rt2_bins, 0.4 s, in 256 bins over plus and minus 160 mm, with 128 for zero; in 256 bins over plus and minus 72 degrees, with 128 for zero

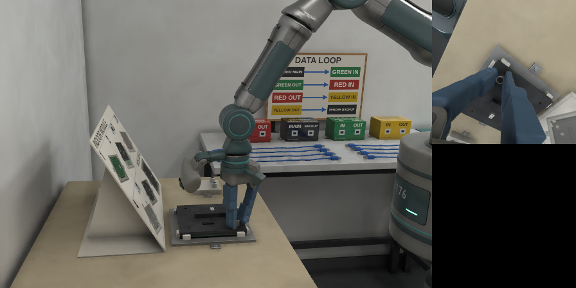R 616 -10 37, 0 1 -100, 94 33 1, 15. Base. Camera 822 932 498, -16 -95 -27, -99 16 2

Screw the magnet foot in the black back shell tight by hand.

0 127 124 128 128 128 38 224 128 128 128
